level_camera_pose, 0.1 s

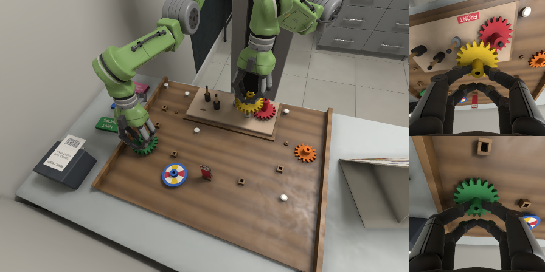R -255 540 336, -6 96 -26, 97 0 -23, 16, tips 18 -17 146, 18 15 146, -18 7 143, -18 -7 143. L 88 460 428, -14 97 -22, 84 0 -54, 15, tips 19 16 146, 18 -15 146, -18 -6 143, -18 6 143. Base. Camera 596, -8 84 54, 100 9 0
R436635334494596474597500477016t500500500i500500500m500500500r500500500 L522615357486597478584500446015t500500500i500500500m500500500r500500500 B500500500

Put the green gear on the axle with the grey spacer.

R436635334494596474597500477001t500508497i500488496m500497499r500503499 L522621357486597478584500446001t500491496i500513495m500504499r500497499
